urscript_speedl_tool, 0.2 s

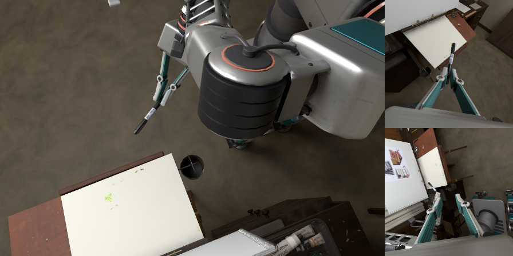R -185 638 465, 14 74 -65, -23 67 71, 40. L -81 756 264, -39 72 -57, -83 -1 56, 9. Camera 1788, -1 97 24, 100 1 0

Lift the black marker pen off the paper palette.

speedl(in_tool([0.000, 0.001, 0.021, 0.00, 0.00, 0.00]), a=5) # right
rq_move(184) # right
speedl(in_tool([-0.057, 0.104, -0.158, -0.53, -0.11, 0.43]), a=5) # left
rq_move(255) # left
